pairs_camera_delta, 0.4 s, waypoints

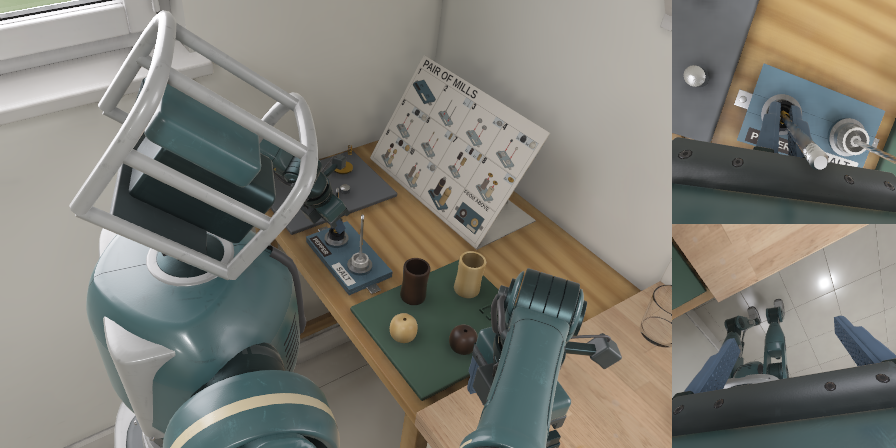R 193 235 728, -2 75 66, 32 63 -71, 110. L 2 3 1388, 32 51 80, 62 52 -58, 11. Base. Camera 977, 2 -75 -66

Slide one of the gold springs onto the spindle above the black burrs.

R: position x=+0 y=+0 z=+0 | L: position x=+0 y=+1 z=+0 grip=+15 | base forward=+0 left=+0 turn_left=+0.0
